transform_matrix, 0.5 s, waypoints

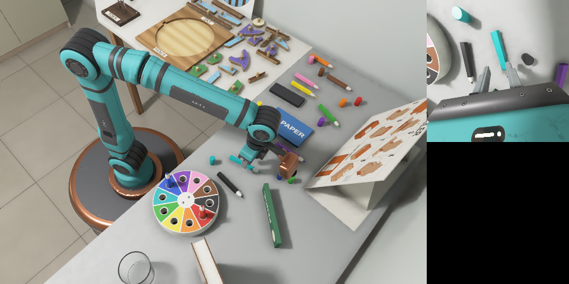R 591 33 61, -13 -4 -99, 23 97 -7, 34. Base. Camera 704 -513 1027, -22 50 -84, 92 39 -1
matrix: -0.966 0.225 -0.131 0.591 0.232 0.972 -0.041 0.033 0.118 -0.070 -0.991 0.061; gripper: 0.034
base: 0.000 0.000 0.000

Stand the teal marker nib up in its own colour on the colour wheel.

matrix: -0.970 0.152 -0.190 0.604 0.149 0.988 0.030 0.040 0.192 0.001 -0.981 0.058
